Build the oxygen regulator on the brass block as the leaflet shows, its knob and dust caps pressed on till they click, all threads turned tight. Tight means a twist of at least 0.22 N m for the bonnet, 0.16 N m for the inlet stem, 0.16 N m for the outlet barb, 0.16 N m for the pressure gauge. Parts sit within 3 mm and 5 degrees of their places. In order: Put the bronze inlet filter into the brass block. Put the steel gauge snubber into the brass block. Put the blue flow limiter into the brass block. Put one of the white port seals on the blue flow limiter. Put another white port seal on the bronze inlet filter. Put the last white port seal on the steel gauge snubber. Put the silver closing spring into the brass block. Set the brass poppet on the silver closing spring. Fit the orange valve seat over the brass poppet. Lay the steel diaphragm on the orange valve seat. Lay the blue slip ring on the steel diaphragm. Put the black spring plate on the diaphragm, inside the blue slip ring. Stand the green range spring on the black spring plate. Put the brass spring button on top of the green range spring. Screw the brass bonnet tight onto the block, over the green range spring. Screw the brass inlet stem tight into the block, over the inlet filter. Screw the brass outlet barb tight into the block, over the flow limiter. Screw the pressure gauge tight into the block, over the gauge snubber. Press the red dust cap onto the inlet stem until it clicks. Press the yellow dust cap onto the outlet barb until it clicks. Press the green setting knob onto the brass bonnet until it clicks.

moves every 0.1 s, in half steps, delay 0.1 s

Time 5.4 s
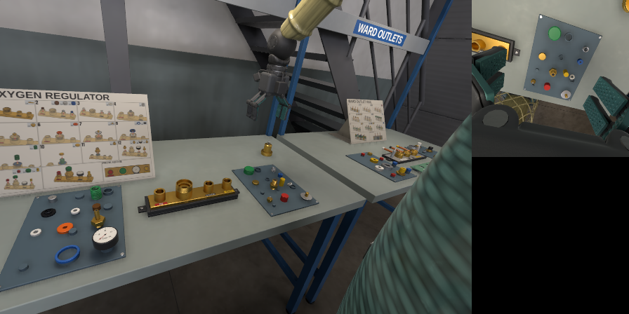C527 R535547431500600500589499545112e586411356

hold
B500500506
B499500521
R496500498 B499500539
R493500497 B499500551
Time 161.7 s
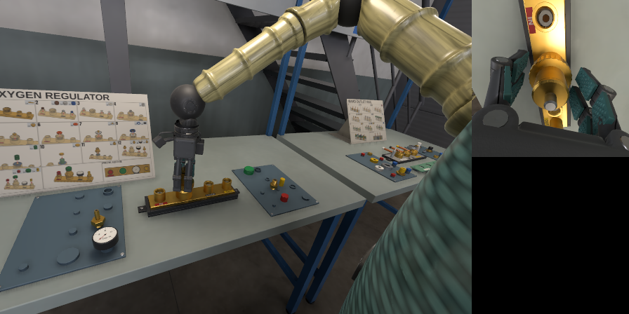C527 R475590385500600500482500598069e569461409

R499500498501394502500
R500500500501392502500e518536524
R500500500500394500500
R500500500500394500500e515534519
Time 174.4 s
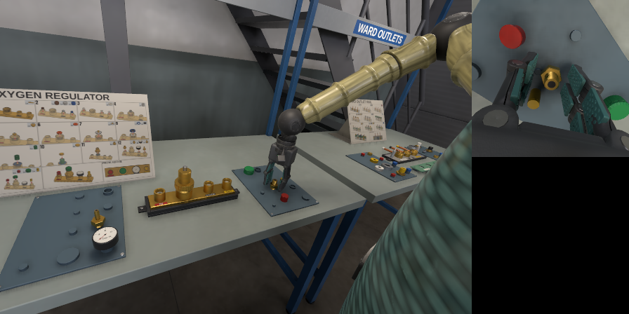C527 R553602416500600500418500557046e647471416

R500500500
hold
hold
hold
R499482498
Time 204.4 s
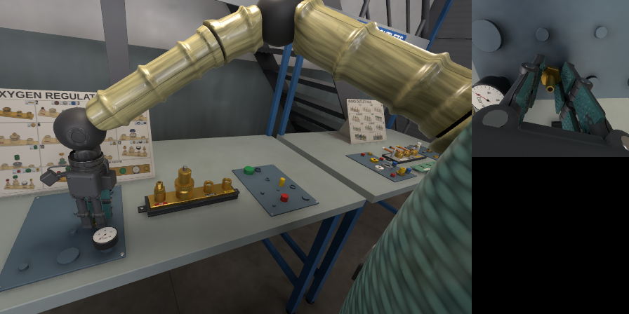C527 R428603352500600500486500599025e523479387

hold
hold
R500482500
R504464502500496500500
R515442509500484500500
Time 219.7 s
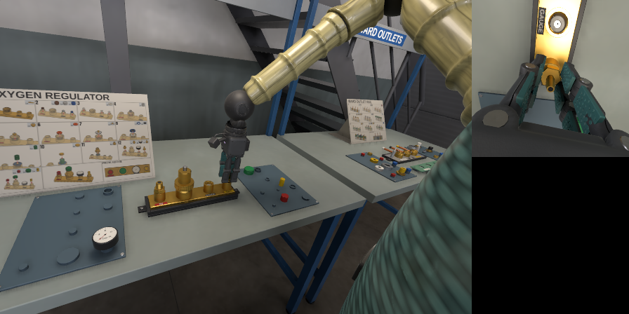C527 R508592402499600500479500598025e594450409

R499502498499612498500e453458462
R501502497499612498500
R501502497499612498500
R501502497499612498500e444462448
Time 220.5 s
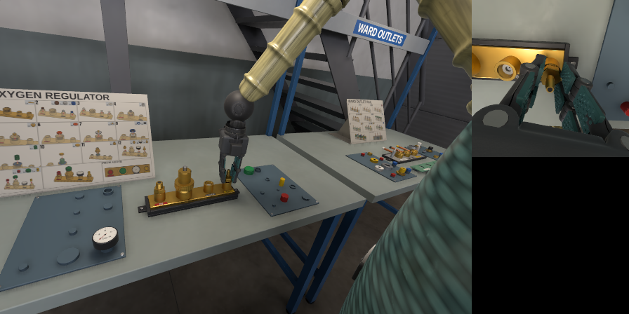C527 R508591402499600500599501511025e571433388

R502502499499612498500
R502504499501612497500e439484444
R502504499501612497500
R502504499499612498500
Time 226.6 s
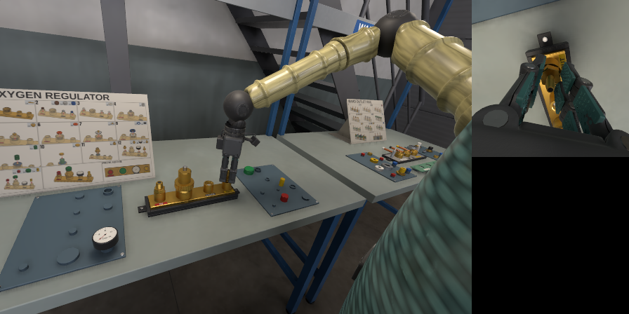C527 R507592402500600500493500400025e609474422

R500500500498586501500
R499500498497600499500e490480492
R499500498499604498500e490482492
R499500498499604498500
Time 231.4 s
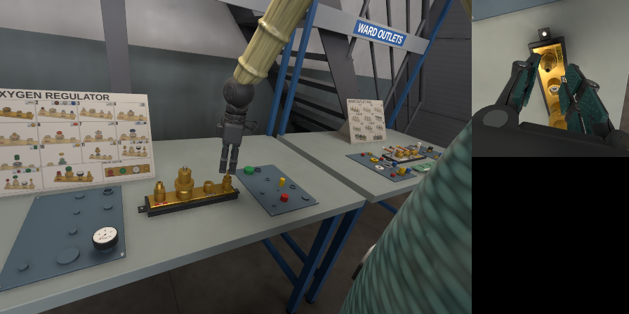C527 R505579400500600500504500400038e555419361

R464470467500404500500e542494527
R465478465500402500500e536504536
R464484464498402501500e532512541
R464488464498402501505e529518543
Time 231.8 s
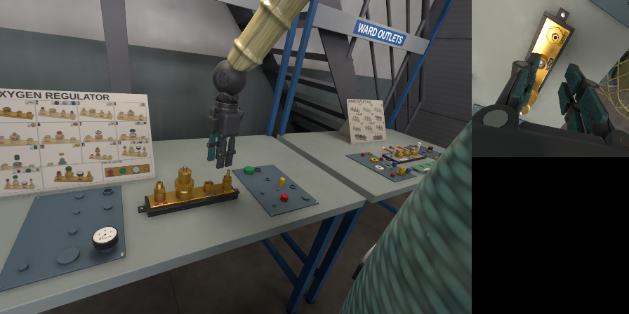C527 R498572393500600501568500427038e564417365

R465492465500404500500e525522548
R465494465500404500507
R466496463498404501500
R465498465499402503507e514536551
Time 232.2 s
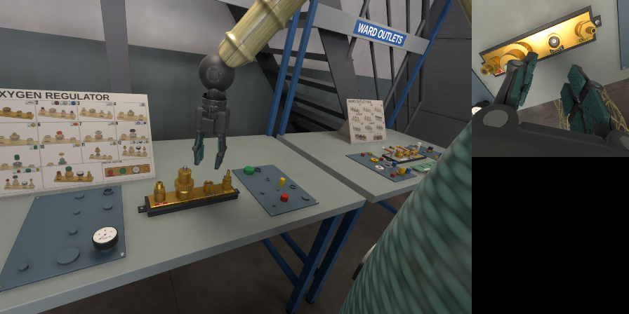C527 R492570386501600500598499482046e568422375

R465500465499402503500e511540553
R465500465500404500507e503544551
R464502464500404500500e499546549
R466504463498402501507e494548545
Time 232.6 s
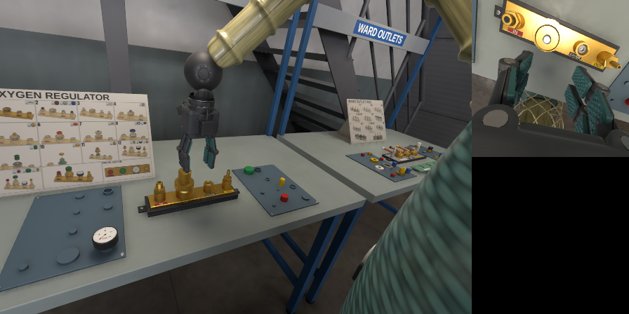C527 R483570378500600500581500559062e570430385

R467504464499402503500e492548542
R465504465501404502506e487548538
R465506465501404502500e483550535
R464508464498402501504e480550532
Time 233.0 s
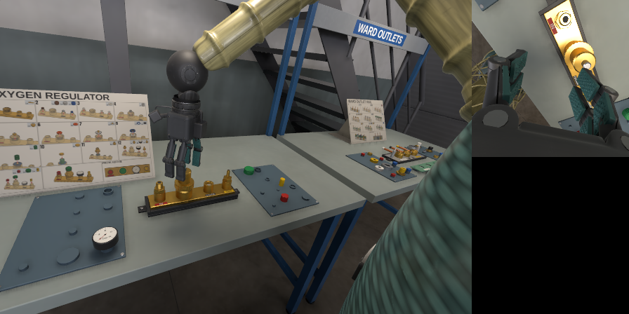C527 R476571371500600500520500598075e568440394

R466508463498402501500e477550527
R467508464501402502500e475550524
R465508465501404502500e473550520
R465510465500404500500e469550518
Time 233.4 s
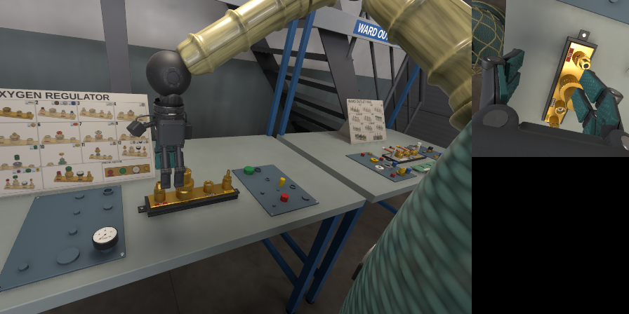C527 R468572363500600500450500586079e563451400

R464510464500402500500e471548517
R464510464499402503500e467548512
R466512463499404503500e467546508
R467512464501402502500e466546506
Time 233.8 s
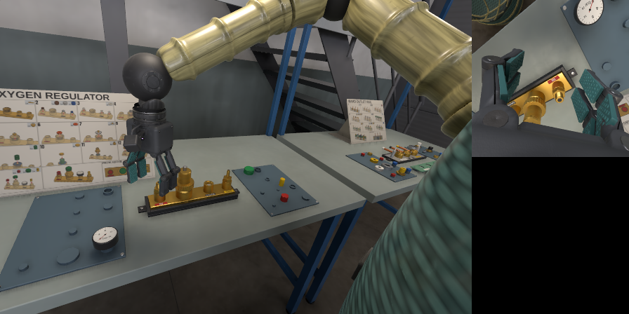C527 R460574356500600500405500531079e556462403

R465512465501402502500e464546504
R465512465501404502500e465546502
R467514464498402501500e463546498
R467514464500402500500e463544495
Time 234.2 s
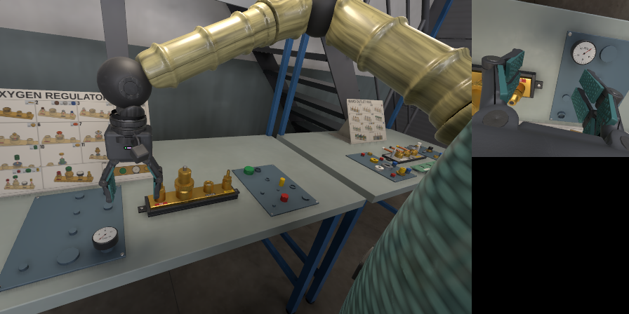C527 R453577348500600500408500460079e548471404

R465514465501404502500e462542494
R467516464499406503500e464542493
R469516470499414503500e468538492
R475520473501430502500e470534491
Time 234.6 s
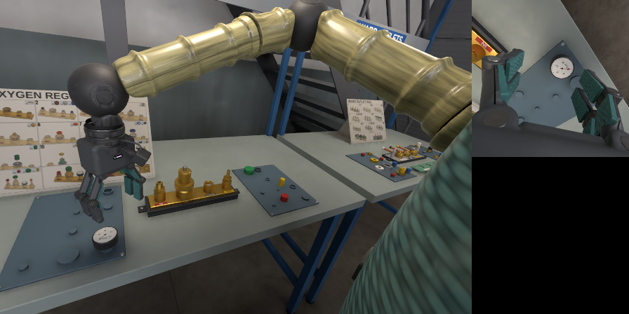C527 R446580341500600500458500409079e540481403

R483528482501454502500
R491532489500474500500
R498530497
R500522500
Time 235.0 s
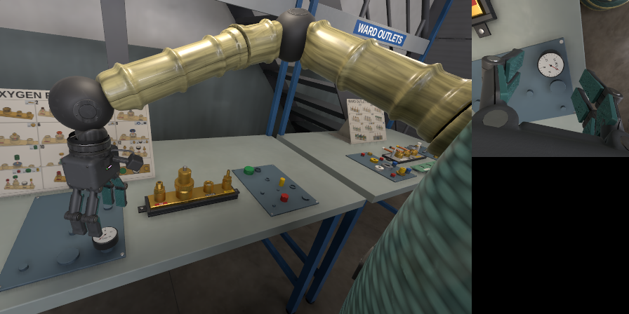C527 R442586337501600500495500400079e534487401

R500514500
R502508499
hold
hold
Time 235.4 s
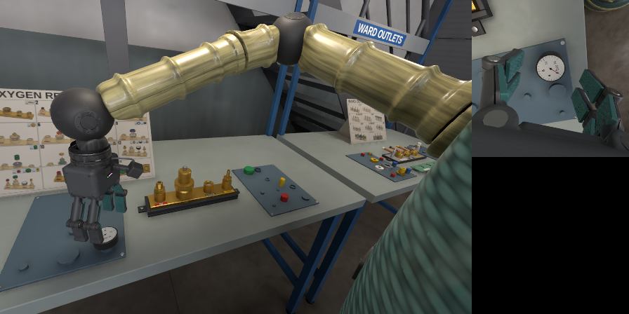C527 R442590337500600500495500400079e534489401

R500498500
hold
R499504498500498500485
R497516499e497518502
R497528499
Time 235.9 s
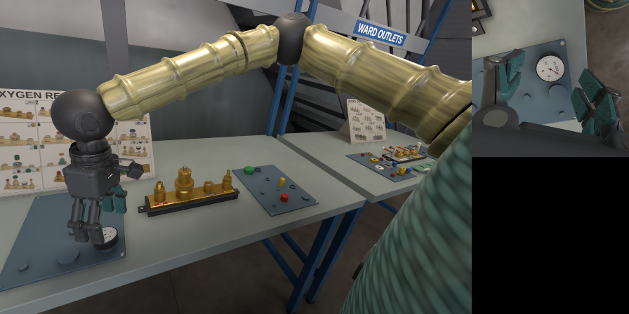C527 R441590336500600500496500400070e534489401

R500534500
R500530500
R499524498
R499516498
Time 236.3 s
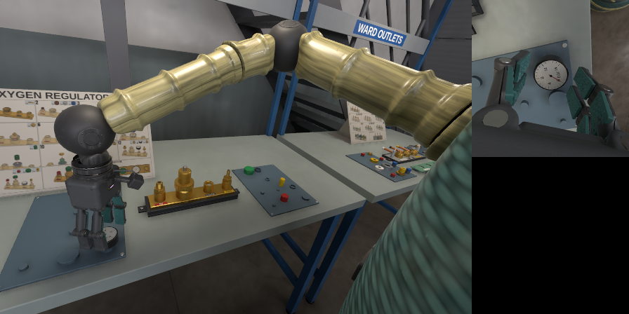C527 R441597337500600500496500400064e532493401

R500508500
R500502500498500501473
hold
hold
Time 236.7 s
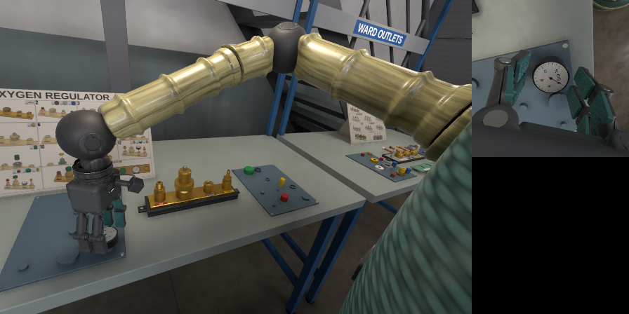C527 R441599337500600499496499400060e532494401

hold
hold
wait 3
R500486500
R504468502e509486503
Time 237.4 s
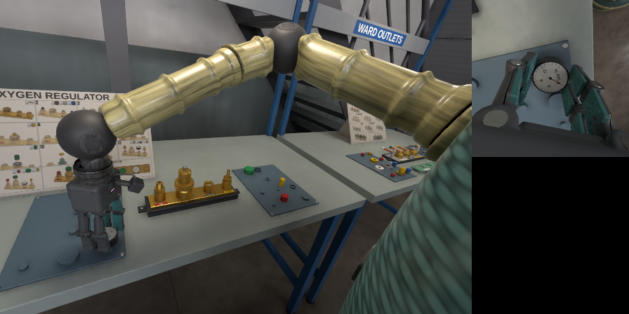C527 R441598337500600499496499400048e532494401

R510446512e525474512
R522434526e538462518
R538428542e556458527
R550428553e571460535
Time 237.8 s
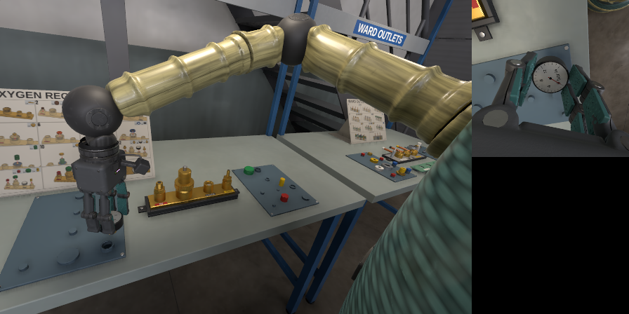C527 R444587340500600499496499400048e537489403

R556434563502500499500e580464538
R558440570e587466538
R561446570e591472536
R563450573e592476535
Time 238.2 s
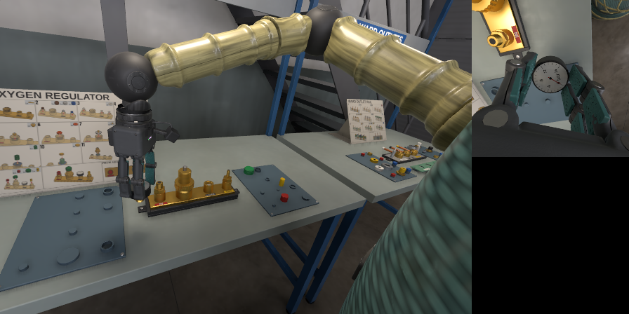C527 R457573354499600500496500400048e554481411

R566456574e593482532
R567460576e596484530
R568468577e597490527
R567472580e598494524
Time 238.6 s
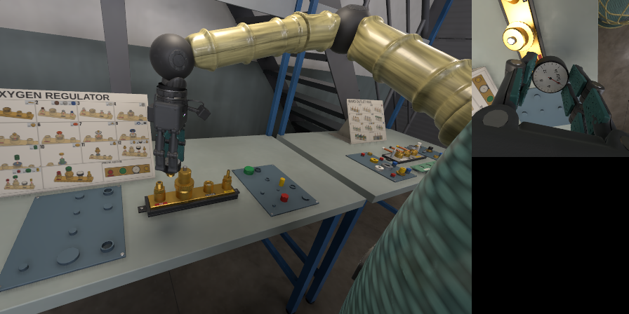C527 R471564370499600500496500400048e574476418

R568480582e595502521
R569492579e594508519
R567516576500502500500e586518518
R559538567e570528516
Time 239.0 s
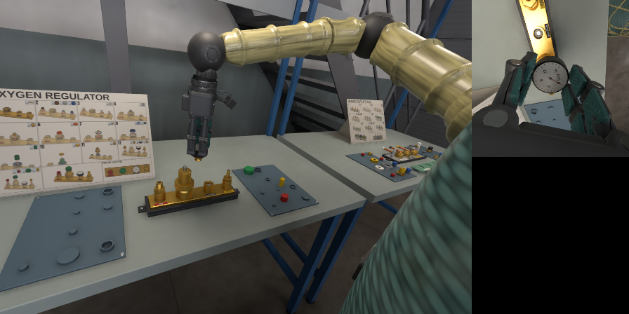C527 R486561387499600500496500400048e595477423

R538562542e538534513
R514574517e505536511
R499568503e488530508
R499554498e486522504
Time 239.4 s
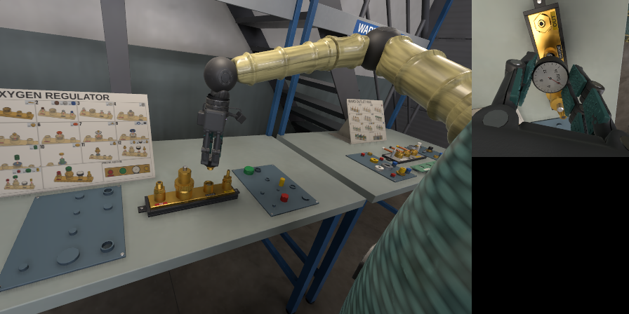C527 R492574395500600499495499400048e605484426

R502538499e493518504
R502526499e495514503
R500516500e496506501
R499508498e497502499
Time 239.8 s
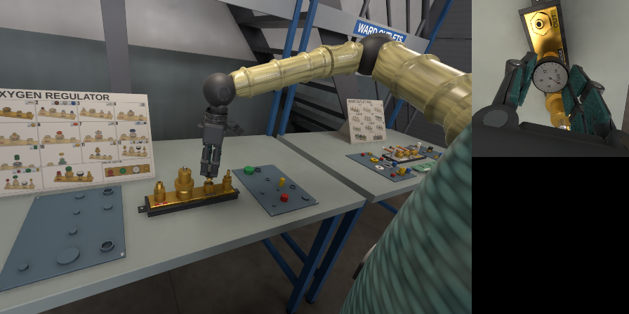C527 R493582395500600500495500400048e603488427

Re497502499
hold
hold
hold
R499510498
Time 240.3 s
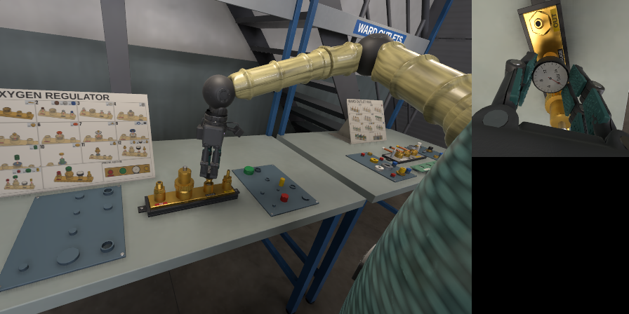C527 R493583394500600500495500400048e603488427

R501520497
R502522499
R500518500500504500500
R500510500500524500500e496506501
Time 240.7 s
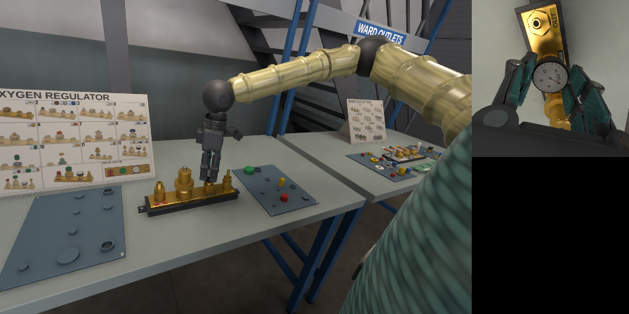C527 R493587394500600499495499400048e602489427

R500506500502548499500e496504501
R500506500499574498500
R500506500499592498500e493492497
R500506500499600498500
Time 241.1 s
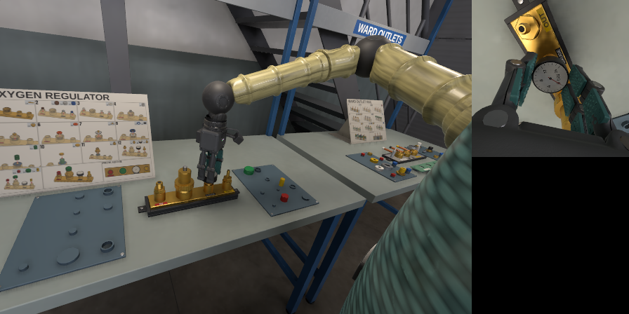C527 R493587394499600500463499407048e601489427

R500506500499604498500e492488496
R500506500499604498500e492488496
R499506498499604498500e496490498
R499506498499604498500
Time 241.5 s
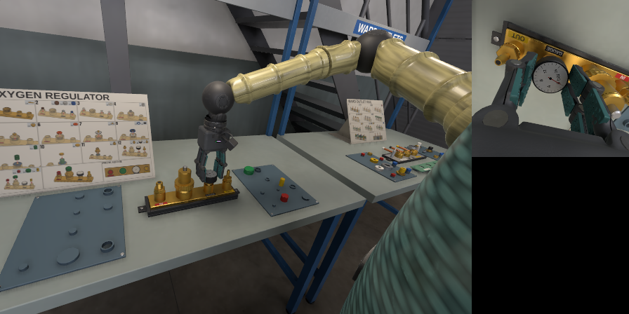C527 R493587394500600500410500457048e600486426

R499504498499604498500e495486496
R499504498497604499500
R499504498497602499500e492488496
R499504498499602498500
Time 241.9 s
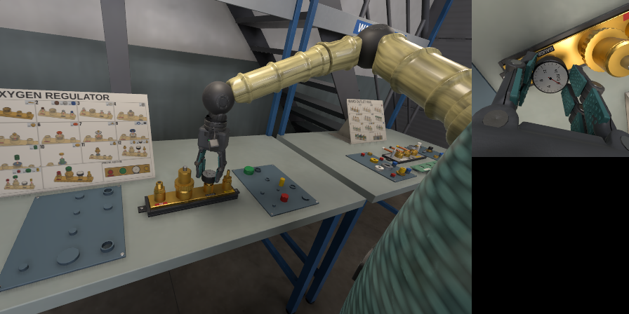C527 R493587394499600500405499531048e600483425

R499504498499604498500e491484494
R497504499499604498500
R497504499496604498500e488486493
R497504499496604498500e491486494
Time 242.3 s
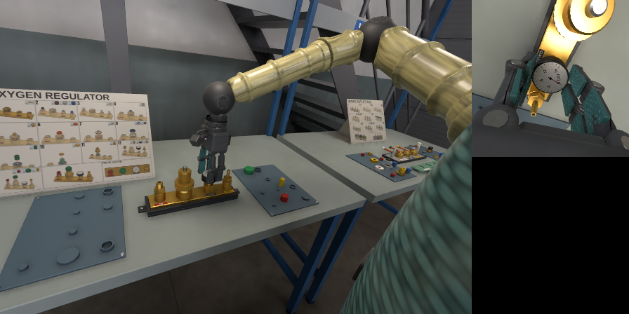C527 R493587394499600501452499588048e598478423

R497502499497604499500
R497502499497606499500e489480491
R497502499497608499500e490482492
R497502499497608499500e489480491
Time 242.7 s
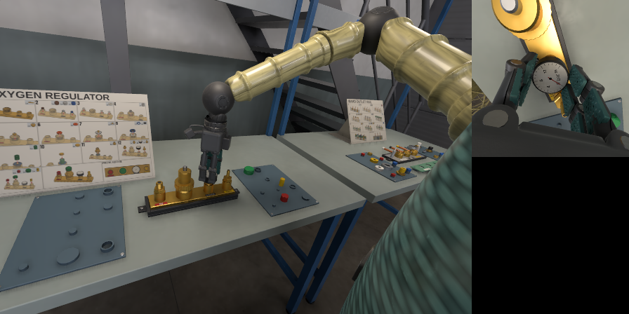C527 R493587394500600501527499596048e596474421

R497502499497610499500e488476489
R497502499497610499500
R498502501498608501500e488474486
R498500501498608501500
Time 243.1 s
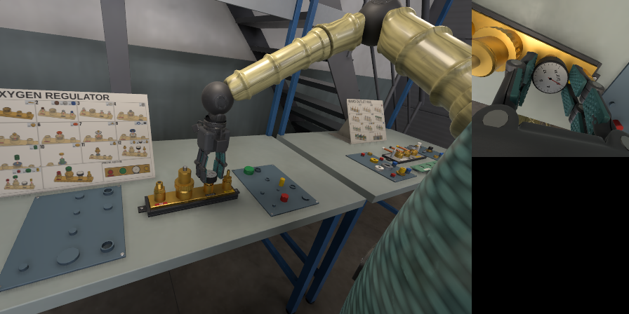C527 R493587394500600500588500547048e593468419

R498500501498608501500e486470483
R498500501500608500500e483470482
R497500499500608500500
R498500501499608498500e476462475
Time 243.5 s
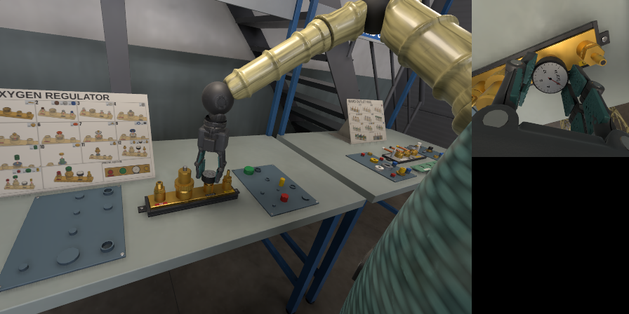C527 R493587394500600500595500470048e590462415

R498500501499604498500
R498500501499578498500e481472479
R498500501499552498500
R497500499499540498500
